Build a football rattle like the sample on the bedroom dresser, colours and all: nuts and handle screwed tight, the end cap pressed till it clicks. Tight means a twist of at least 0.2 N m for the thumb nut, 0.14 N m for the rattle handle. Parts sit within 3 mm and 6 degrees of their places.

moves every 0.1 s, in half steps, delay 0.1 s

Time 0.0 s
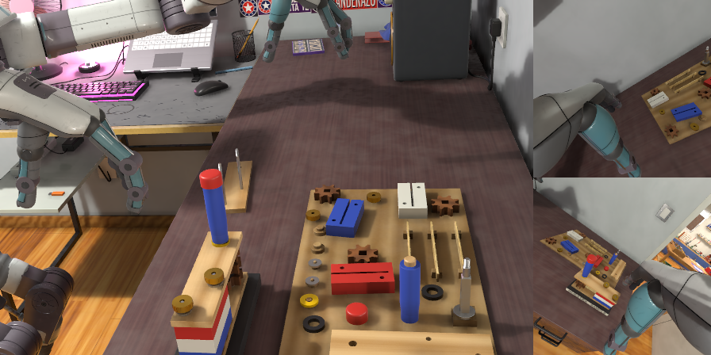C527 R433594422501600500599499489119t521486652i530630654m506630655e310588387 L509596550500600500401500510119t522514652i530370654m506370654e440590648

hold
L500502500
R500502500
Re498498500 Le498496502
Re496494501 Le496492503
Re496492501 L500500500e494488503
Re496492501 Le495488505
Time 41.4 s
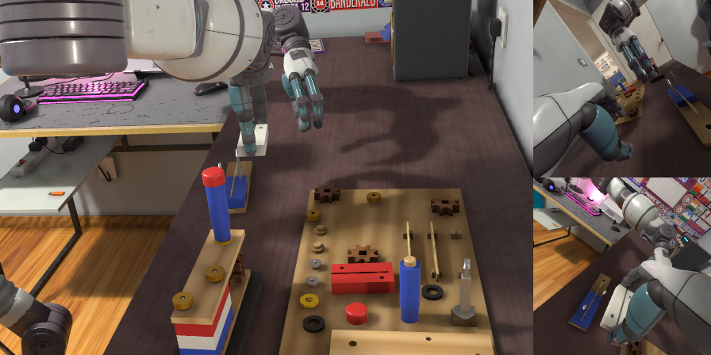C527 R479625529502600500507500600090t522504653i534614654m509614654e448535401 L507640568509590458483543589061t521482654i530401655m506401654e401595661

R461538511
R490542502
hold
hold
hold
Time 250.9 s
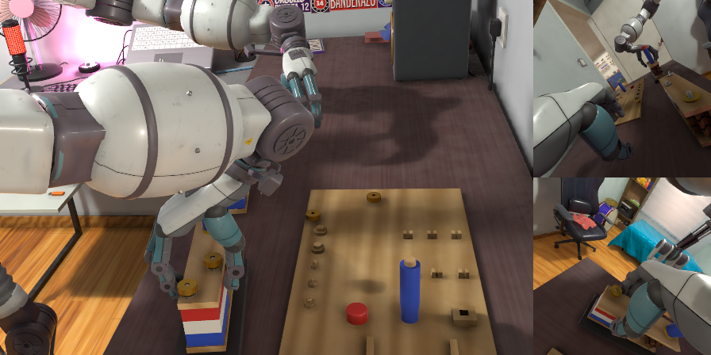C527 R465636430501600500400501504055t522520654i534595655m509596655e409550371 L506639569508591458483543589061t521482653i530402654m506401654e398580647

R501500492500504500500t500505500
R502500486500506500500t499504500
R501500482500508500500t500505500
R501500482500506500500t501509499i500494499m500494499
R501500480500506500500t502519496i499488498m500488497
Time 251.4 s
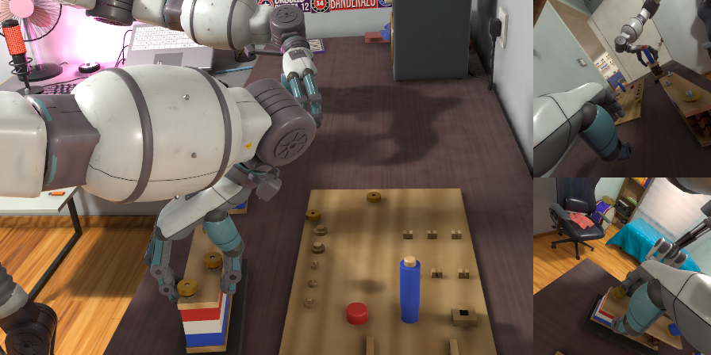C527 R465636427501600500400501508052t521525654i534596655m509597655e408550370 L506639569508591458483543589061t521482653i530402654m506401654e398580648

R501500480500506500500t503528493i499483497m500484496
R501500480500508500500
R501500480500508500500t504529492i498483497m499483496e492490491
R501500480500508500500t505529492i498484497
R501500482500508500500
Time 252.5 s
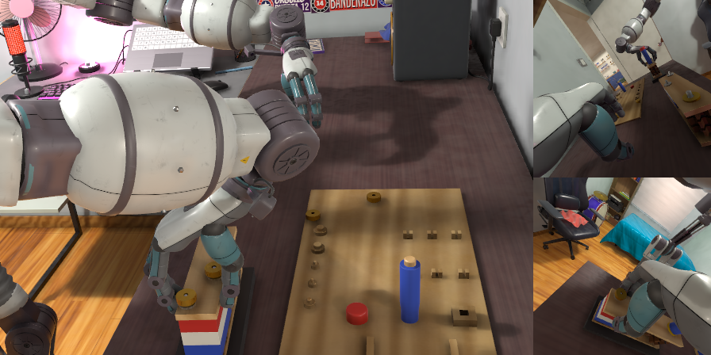C527 R466636421500600500401500516048t520526653i534593655m509595655e404549367 L506639569508591458483543589061t521482653i530402654m506401654e398580648

R496500478500512500500t507529493
R497500480500510500500
R498500488500506500500
hold
hold
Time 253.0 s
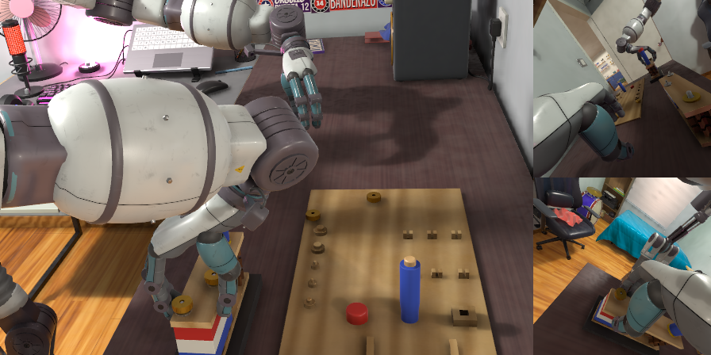C527 R465636417500600500403500523048t521526653i534593655m509595655e402548365 L506639568508591458483543589061t521482653i530402654m506401654e398580648

Rt504523495i499488498m500488497
Rt501508499i500496499m500496499
Rt500499500i500501500m499500500
Rm500501500
Rt500499500i500501500
Ri500501500m500501500
Rt500498500i500503500m500503500
R500496500t501492500i500507500m500507500
R500476500t501488500i500509500m500509500
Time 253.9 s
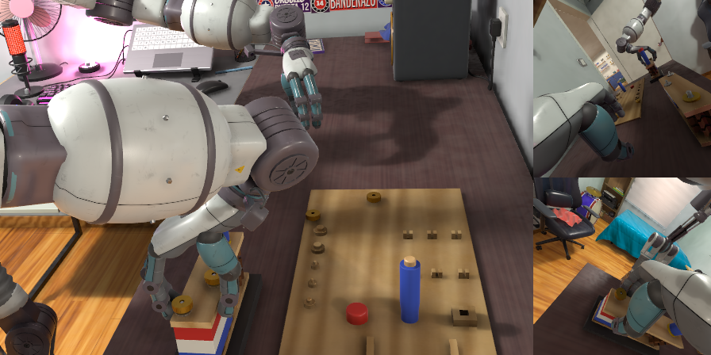C527 R465636417500600500403500523055t521522653i534597655m509598655e402548365 L506639569508591458483543589061t521482653i530402654m506401654e398580648

R500452500t501491500i500506500m500506500
R500442500i500502500m500502500
R498448500m500498500
R500470500
R502488500
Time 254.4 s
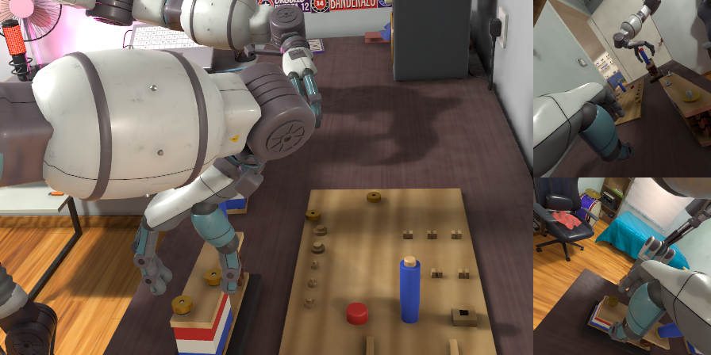C527 R465625417501600500403500523072t522512653i534604655m509604655e400545363 L506639569508591458483543589061t521482653i530402654m506401654e398580648

hold
hold
hold
R527496505500504500500t500503500i500497500m500496500e521496515 L489484504503498518500t500503500i500496500m500497500
R560494508500508500500t500507500i500493500m500493500e544498531 L477474506506498537500t500505500i500495500m500495500
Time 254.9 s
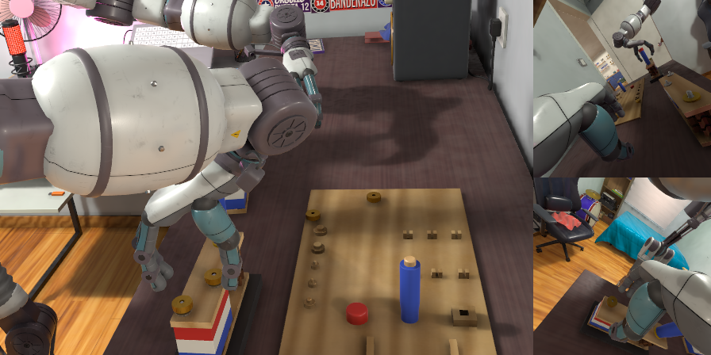C527 R465624417500600500403500523071t522512653i534604655m509603655e400545363 L506639569508591458482542589061t521482653i530402654m506401654e398580648

R600490513500510500500t500510500i500490500m500490500e570502553 L463482510506494560500
R619492520498510500500t500511500i500489500m500489500e583508569 L452512514506490580500
R626490539498510500500t500510500i500489500m500489500e594510585 L444526518499484591500
R622488558500510498500t500509500i500495500m500494500e591506594 L445522520491480593500
R598492585t500502500i500495500m500496500e584506597 L437530521486474594500
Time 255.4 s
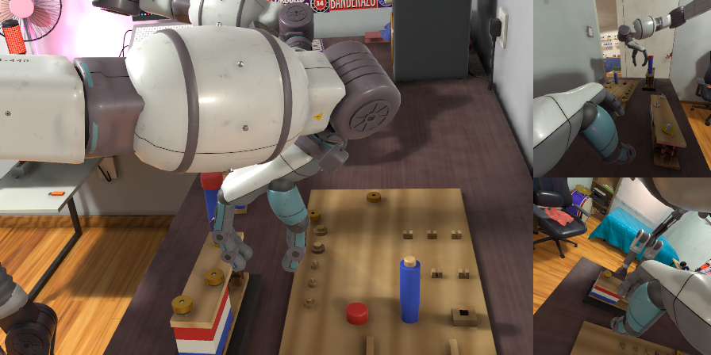C527 R491622423499600500405499532043t522525654i534589655m509589655e417546377 L493639572457580458454521587070t521487653i530397654m506397654e403575647

R573498607t499503500i500498500e573508593 L437534521481470589500
R546500624497498496500t500503499i500496499m500497499e559508585 L450542519481474568500
R526504631498496498500t500501500i500499500m501500500e550510577 L468548514485482543500
R517504635500494498500t500501500e543510574 L486530502491492520500
R513510634500494498500m500501500e540512578 L494516499
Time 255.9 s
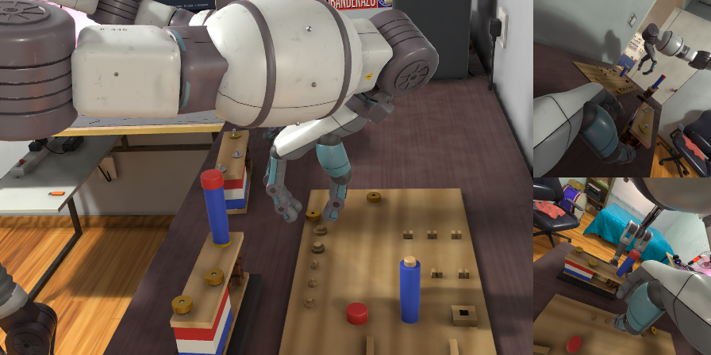C527 R505621452499600500405500532036t522530653i534585654m509586655e434548400 L480646575432539438432499573070t521487653i530397654m506397654e400583644

R513508634500494498500e539512585
R513504634502494500500e538508591 L500498500502500500500
R510518632502494500500e535514596
R509528624500492500500e531518598
R509542610500492498500e522522596
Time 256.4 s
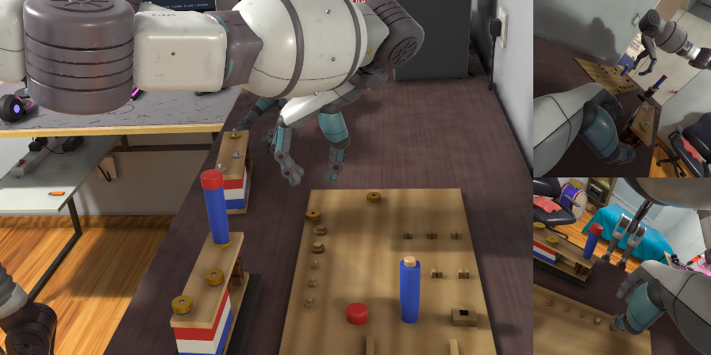C527 R508625485499600500404500527036t522530653i534586655m509586654e444551422 L479647574432538437432498573070t521487653i530397654m506397654e399584643

R503564591500490498500e513530591
R497584565502490498500e505538578
R496590545502488498500e499540567
R496582525e496538549 L500500500
R498566513500494498500e496530535
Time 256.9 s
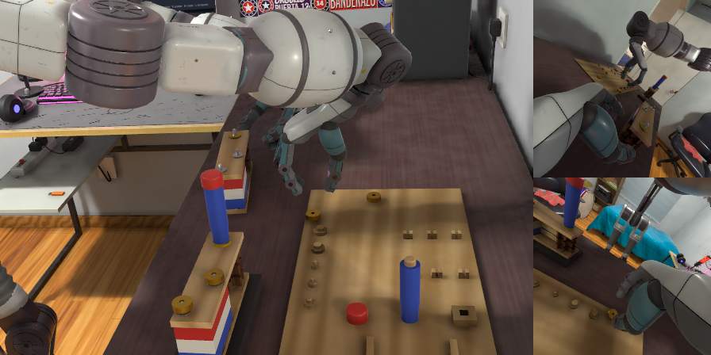C527 R508643503500600500402500518036t522530653i534586655m509586654e447558445 L479647574432538437432498573070t521487653i530397654m506397654e400584643

R500534502
hold
R500500500
R500500500
hold
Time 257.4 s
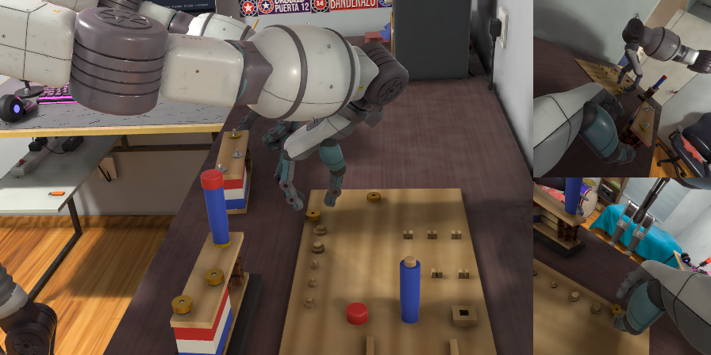C527 R508649504500600500401500516036t522530653i534586655m509586654e446562449 L479647575432538437432498573070t521487653i530397654m506397654e400584643

hold
hold
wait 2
R498516500 L488506490
R496532503500500502500 L478512479
R496538503 L469518473
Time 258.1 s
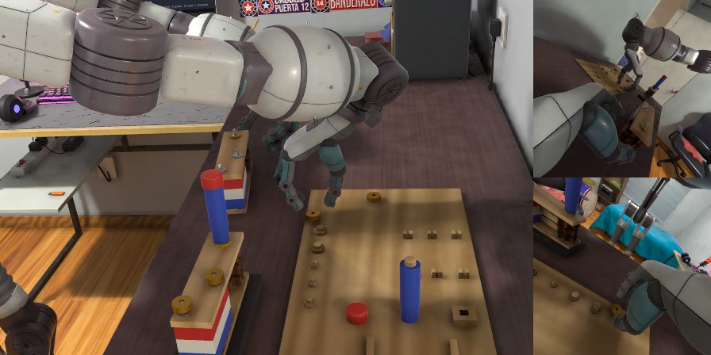C527 R508650504501600500401501516036t522530653i534586655m509586654e446563450 L479647574432538437432498573070t521487653i530397654m506397654e399584644

R498526502 L471516474
R500512500 L474512476
L476514478
L481512483
L488508488
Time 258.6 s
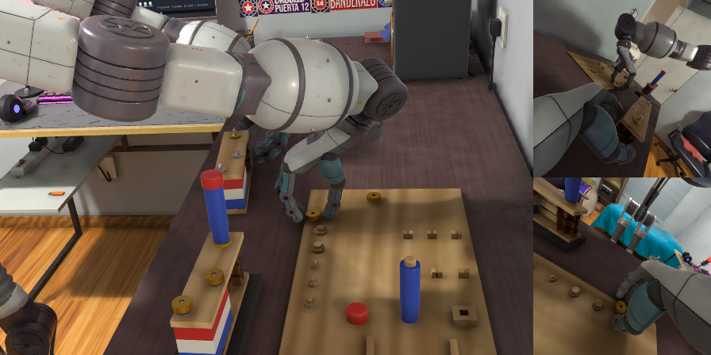C527 R507655505500600500401500516036t521530653i534586655m509586654e445566453 L472651567432538437432498573070t521487653i530397654m506397654e394587646

R502502500 L493504493
hold
hold
hold
Rt500504500i500496500m500497500 Lt500495500i500504500m500503500
Rt500505500i500494500m500495500 Lt500494500i500505500m500505500
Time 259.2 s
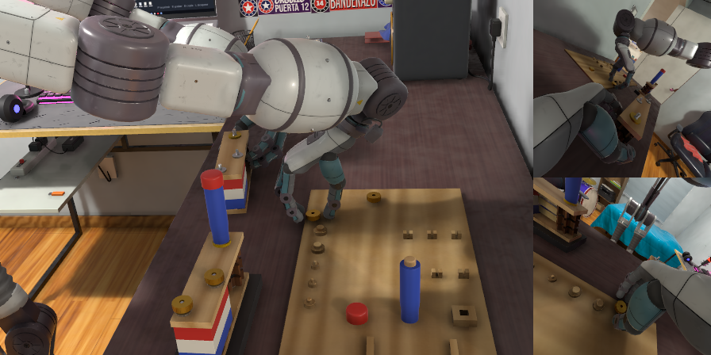C527 R507655504500600500401500516036t521530653i534586655m509586654e445566453 L470652566432538437432498573070t521487653i530397654m506397654e393587646

Rt500505500 Lt500494500i500505500
Rt500506500i500494500m500495500 Lt500496500i500505500m500505500
Rt500505500i500494500m500495500 Lt500496500i500505500m500505500
Rt500506500i500494500m500495500 L500500500i500505500m500505500
Rt500506500i500494500m500495500 Lt500496500i500505500m500505500
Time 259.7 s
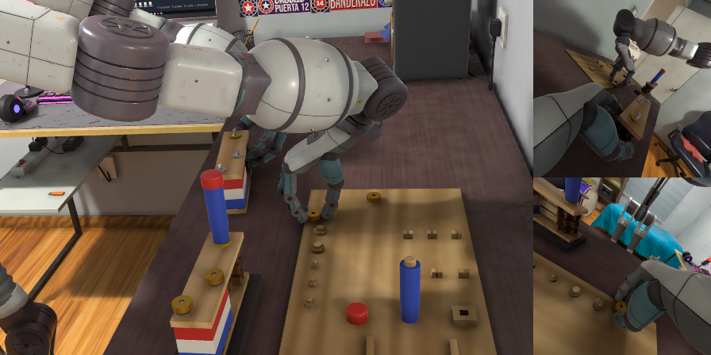C527 R507655504500600500401500516022t521535654i534577655m509579655e445566453 L470652566432538437432498573055t521480653i530405655m506404654e393587646

Rt500504500i500499500m500495500 Lt500496500i500505500m500505500
Rt500502499m500495500 L500502500t500496500i500505500m500505500
R500500500t500507498i499496499m500499499 L500504500t500496500i500505500m500505500
R500490500t501512497i499493498m500498498 L500506500t500496500i500505500m499500500
R498474500500498500500t501516496i499492498m500496498 Lt499500500i500505500m500499500
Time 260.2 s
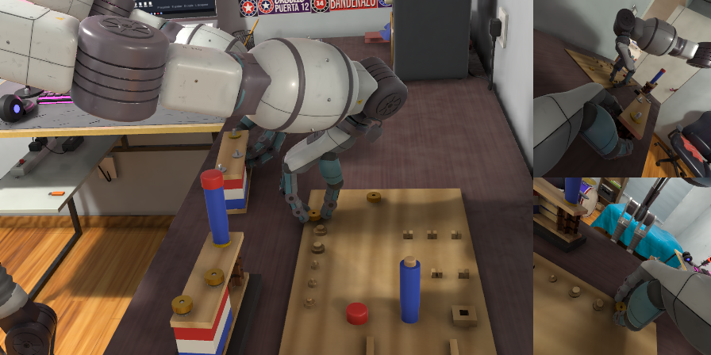C527 R507655504500600500401500516018t521537654i534575655m509575655e445566453 L470653566432538437432498573044t522475654i530412655m506410655e393587646

R489450506502490500500t502513497i499493498m500495498 L500502500t500497500i500501500m500502500
R472434513502476500500e508466462 Lt500493498i500502499m500504499
R444430526502450500500e508460464 Lt501487498i500505499m500505499
R419436538500428502500t502513496m499494497e510460476
R403442547500414502500e514446489 Lt500488498i500507499m500505499
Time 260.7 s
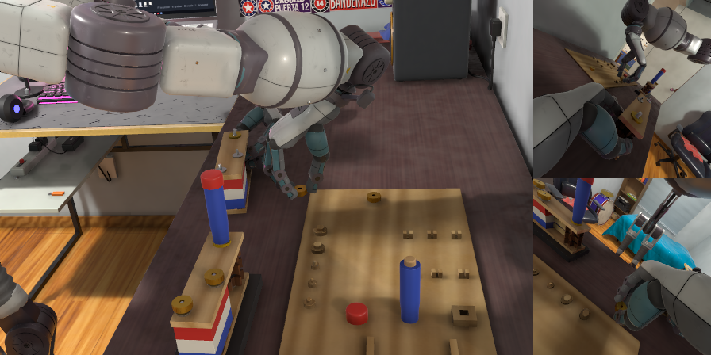C527 R500642508501600501400501493016t521538654i534574655m509576655e447560445 L470653566432538437432498573040t522473653i530414654m506411655e393588646

R401444547500412502500e523418502 Lm500506499
R402440545500410502500t503513497i498493498e522404512
R402446543499412504500e518422521 Lt501489498
R404460543499414504500e512450524
R414476541498422502500e512452533 L500502500
